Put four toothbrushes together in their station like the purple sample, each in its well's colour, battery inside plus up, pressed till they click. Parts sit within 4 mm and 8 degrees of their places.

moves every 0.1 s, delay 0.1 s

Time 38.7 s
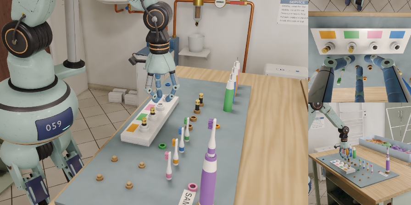C526 R511596462502600501576497564027t500479646i519511646m481511647e448476473

R542507525500500501500
R542509525500500501500
R541510523499500501500
R535509520
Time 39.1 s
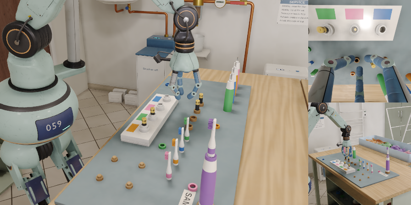C526 R530600472500600500577500564027t500479646i519511646m481511647e462487477

R526506515
R514503508
R504501502
hold
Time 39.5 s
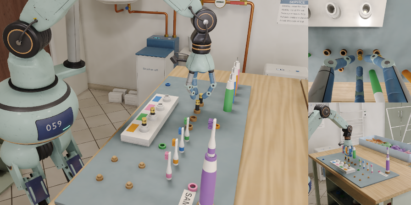C526 R539602478500600500577500564027t500479646i519511646m481511647e467491479

R499500500500500500500
hold
R500501500
R500507499
R500513499
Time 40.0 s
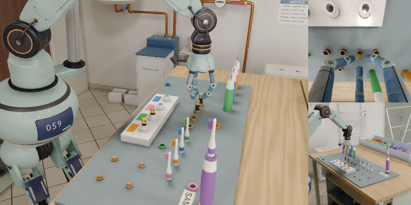C526 R539602478500600500577500564027t500479646i519511646m481511647e467492479

R500514500
R500511500t500504501i496498500m504498500
R500507500
R500504500t500504500i496498500m505497500
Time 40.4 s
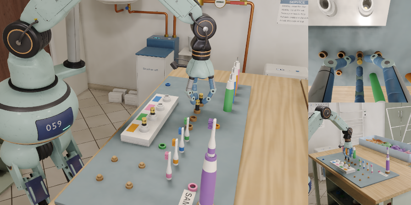C526 R539608477500600500577500564024t500480647i518510647m483510647e469494479

R500503500t500506500i496497500m505497500
Ri496497500m505497500
R500501500t500505500i496497500m505497500
R500500500t500506500i495498500m505497500
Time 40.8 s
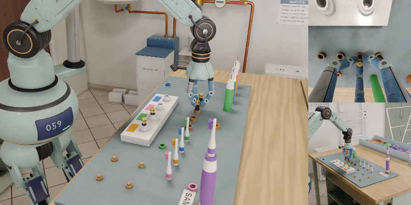C526 R539609477500600500577500564012t500486647i513507647m488507647e469494479

R500493500t500505498i494497497m506496497
R498485500t500513492i483491489m517490488
R489479499t500520487i474485480m527485479
R478477497t500522485i473484478m528484477
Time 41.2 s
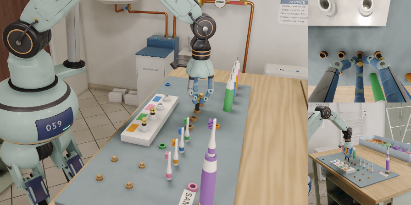C526 R538605477500600500577500564008t500489646i511507646m489505647e466490479

R465481495t500521487m528485478
R456485493m528486478
R452489493
R453492494
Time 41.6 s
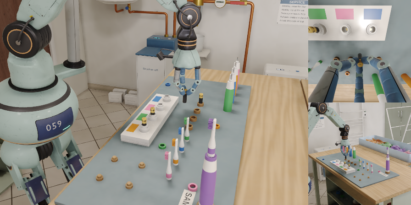C526 R522597475500600500577500564007t500490646i511506646m490505646e452478478

R461495494
R470497495
R483499498
hold
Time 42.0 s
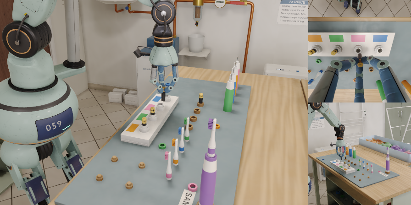C526 R506595473500600500577500564007t500490646i511506646m490505646e443472477

R500500500
hold
hold
R501504500m528487478
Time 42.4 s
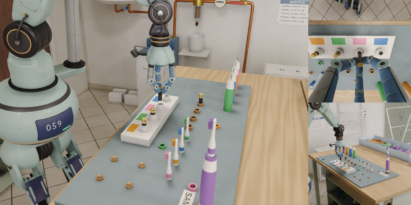C526 R506595473500600500577500564007t500490646i511506646m490505646e443472477

R501508500
R501507499
R500506500
R500505500
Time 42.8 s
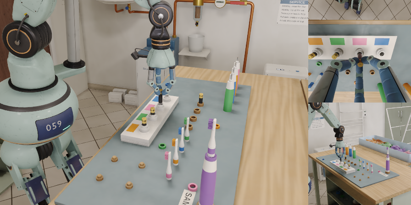C526 R506598473500600500577500564007t500490646i511506646m490505646e445474477

R500506500
R499509500501500499500t500520488m529488479
R499513499501500498500
R499514499
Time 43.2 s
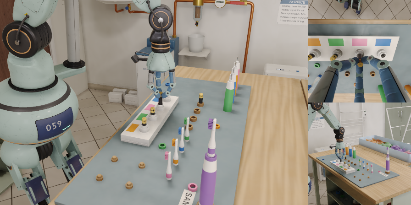C526 R506601473501600501577499564007t500490646i511506646m490505646e447475476

R500512500
R500506500
hold
hold
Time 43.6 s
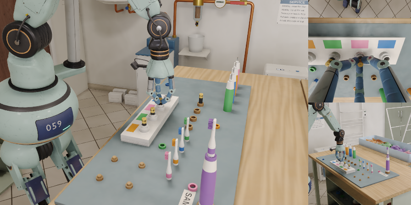C526 R506605473501600501577499564007t500490646i511506646m490505646e449476476

hold
Rt500515491i479488485m522490485
Rt500505498i492495496m508497496
R500499500t500499500i501500500m499500500
R500496500t500497500i502501500m498501500
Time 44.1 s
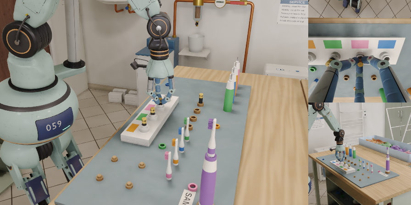C526 R506605473501600501576499564009t500489646i513507646m489506647e448476476

R501488501t500495500i504502500m496502500
R502480502t500491500i507504500m493505500
R511481505i506504500
R522486510i503502500
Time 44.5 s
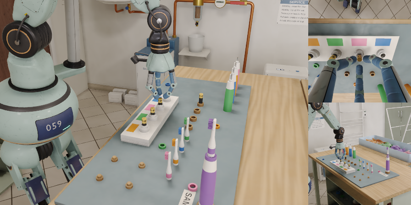C526 R509597474502600501576498564026t500479646i519511646m482510647e445474477

R532494516
R539500520500500501500i499500500
R542505521
R542508521
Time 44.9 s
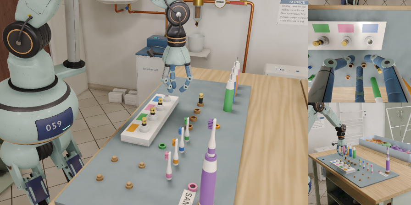C526 R527598483500600500576500564027t500479646i519511646m481511647e456481480

R541509520500500500500
R539509519
R533508517
R525507513
